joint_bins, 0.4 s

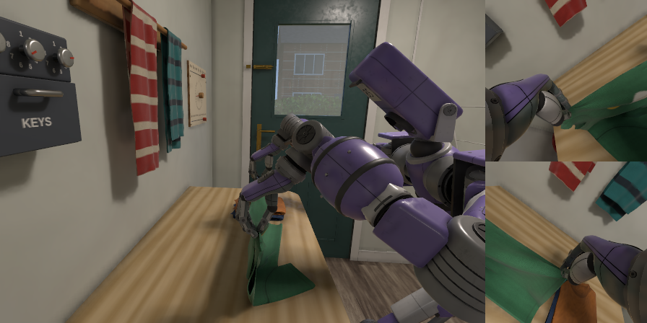R joints 117 52 -64 115 63 -91 57, 546 -181 188, 2 0 -100, 100 0 2, 0, tips 17 48 121, 21 55 125, 5 54 125, -12 50 122. L joints 115 52 -61 114 62 -93 55, 551 187 187, 1 0 -100, -100 0 -1, 0, tips 14 -42 122, 19 -57 125, 4 -57 124, -13 -52 122. Torso joints 338. Base. Camera 549 709 449, 7 -97 -21, -100 -7 2

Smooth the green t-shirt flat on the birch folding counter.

118 117 122 102 118 142 116 0 128 128 128 128 128 128 128 128 128 128 128 128 121 119 118 102 119 147 117 0 128 128 128 128 128 128 128 128 128 128 128 128 128 128 128 128
